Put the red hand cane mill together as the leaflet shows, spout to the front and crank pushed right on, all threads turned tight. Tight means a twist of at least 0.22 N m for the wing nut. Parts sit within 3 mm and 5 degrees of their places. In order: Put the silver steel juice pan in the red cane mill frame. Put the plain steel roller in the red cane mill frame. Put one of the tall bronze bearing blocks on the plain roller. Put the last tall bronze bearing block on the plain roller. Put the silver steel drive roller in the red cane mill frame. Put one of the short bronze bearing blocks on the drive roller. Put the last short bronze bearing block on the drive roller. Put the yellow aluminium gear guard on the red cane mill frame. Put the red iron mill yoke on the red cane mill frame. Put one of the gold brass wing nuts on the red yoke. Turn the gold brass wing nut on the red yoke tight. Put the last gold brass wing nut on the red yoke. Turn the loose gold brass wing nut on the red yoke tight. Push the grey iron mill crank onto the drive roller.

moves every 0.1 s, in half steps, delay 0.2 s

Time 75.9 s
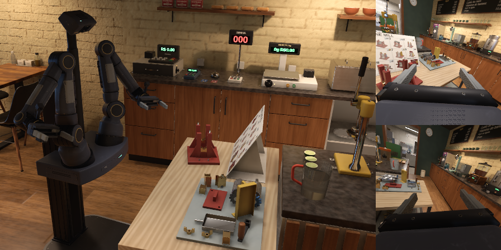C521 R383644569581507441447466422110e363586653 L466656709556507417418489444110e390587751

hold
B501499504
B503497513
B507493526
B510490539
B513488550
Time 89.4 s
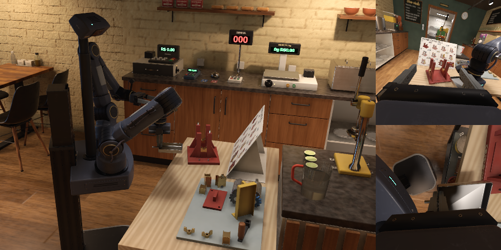C521 R471704690499600499600501499003e486617619 L459656739594507467467489406110e373587728

R532518548
R532514534501498497500
R528510521
R519506513
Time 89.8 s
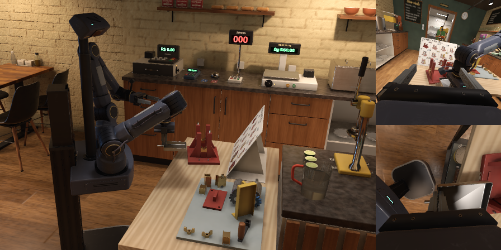C521 R476710706499600499600501501003e490625633 L459656739594507467467489406110e373587728

R510502505
hold
R499498498499498498500
hold
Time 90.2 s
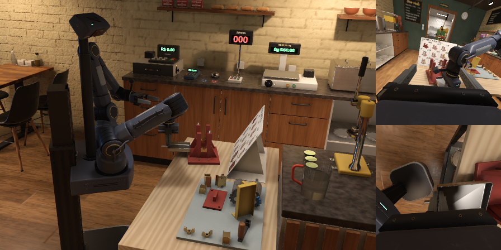C521 R481712709500600500600500502003e492627636 L459656739594507466467489406110e373587728

R499496498
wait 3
R499498496
hold
hold
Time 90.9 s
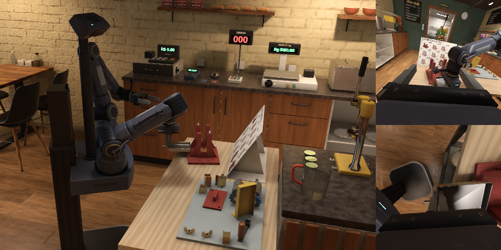C521 R481712709500600500600500503003e492627636 L459656739594507466467489406110e373587728

R499496498
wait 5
R521500500
R546504500
R561508500
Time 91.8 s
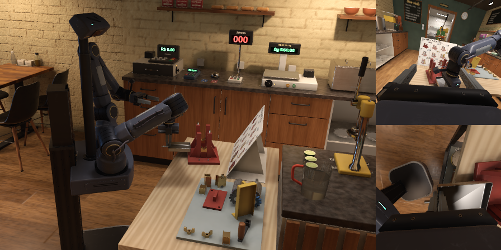C521 R481712709500600500600500503003e492627636 L459656739594507466467489406110e373587728

R559506500
R557502501
R554502499
R552502498
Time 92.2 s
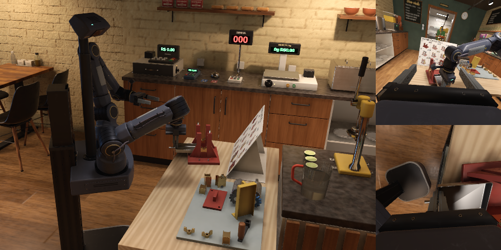C521 R492714709499600500600501503003e494631635 L460656739594507466467489406110e373587728

R554500499
R552498500
R548498499
R538500501
